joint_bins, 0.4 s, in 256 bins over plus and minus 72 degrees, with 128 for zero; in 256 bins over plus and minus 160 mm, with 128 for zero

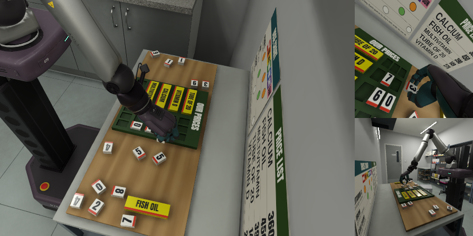R joints 28 44 11 110 -24 -8 6, 550 -125 72, -1 -1 -100, 100 -6 -1, 21, tips 15 29 124, 24 65 125, 6 66 125, -10 43 56, -22 42 51. Torso joints 781. Base. Camera 642 -515 682, -8 61 -79, 97 22 7

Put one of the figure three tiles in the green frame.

179 158 190 127 92 167 88 17 128 128 128 128 128 128 128 128 128 128 128 128 128 128 128 128 128 128 128
